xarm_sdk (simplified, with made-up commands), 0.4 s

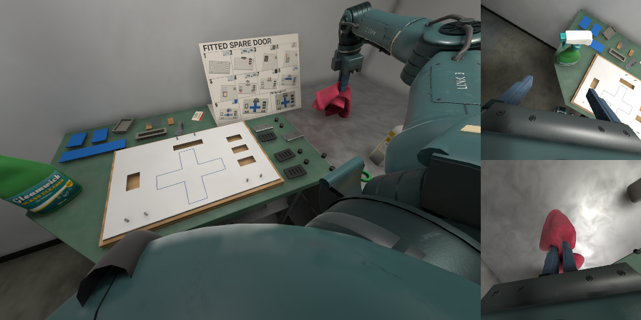R 420 -693 131, -14 -23 -96, -86 51 0, 8. L 396 302 310, 46 7 -88, 14 -99 -1, 105. Base. Head -31 49. Camera 95 -39 418, 56 -34 -76, -52 -86 0
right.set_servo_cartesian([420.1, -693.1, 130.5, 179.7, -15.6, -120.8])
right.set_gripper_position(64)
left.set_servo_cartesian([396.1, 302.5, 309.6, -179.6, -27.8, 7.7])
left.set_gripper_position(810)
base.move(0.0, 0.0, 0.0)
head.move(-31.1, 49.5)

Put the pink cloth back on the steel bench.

right.set_servo_cartesian([420.2, -693.8, 61.7, 179.7, -15.2, -121.3])
right.set_gripper_position(32)
left.set_servo_cartesian([396.3, 301.9, 309.4, -179.5, -27.8, 7.6])
base.move(-0.1, -0.1, 0.0)
